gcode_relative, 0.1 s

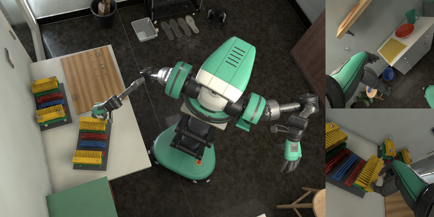R 310 -554 166, 1 0 -100, 40 -92 0, 21, tips 17 22 125, 15 72 126, 6 44 74, -10 40 66, -21 39 59. L 197 400 482, 1 0 -100, -87 -50 -1, 96, tips 15 12 123, 21 -106 124, 4 -106 125, -13 -107 122, -28 -104 102. Base. Camera 783 -34 1766, -40 -12 -91, -43 90 7

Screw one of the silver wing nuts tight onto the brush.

T1 G91 G1 X-5.0 Y-14.1 Z-1.4 A0.0 B0.0 C0.0 S19.5
T1 M100 (thumb) -3.0 0.6 0.2
M100 (base) 0.1 -0.1 0.0
